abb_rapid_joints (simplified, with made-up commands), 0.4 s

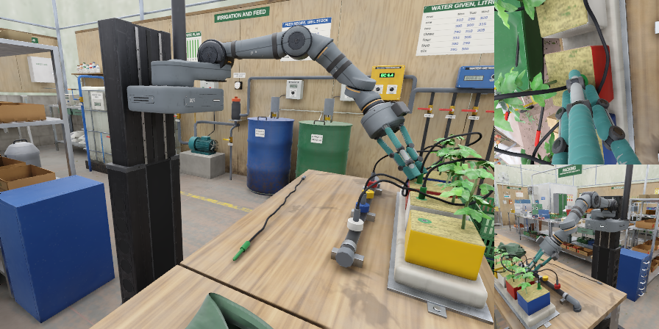R joints -61 51 76 57 -75 32 119, 788 121 132, 59 -33 -73, -76 -54 -37, 22. Torso joints 865. Base. Camera 724 -691 320, -46 85 -25, 87 49 2
MoveAbsJ [-61.1,51.4,75.6,56.7,-74.7,32.0,119.2], v10, fine, tool0;
g_MoveTo 21.9;
Set_torso [864.6];
Set_base [0.0,0.0,0.0];

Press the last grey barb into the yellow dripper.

MoveAbsJ [-63.0,53.3,74.1,58.3,-74.9,32.0,119.6], v30, fine, tool0;
g_MoveTo 39.4;
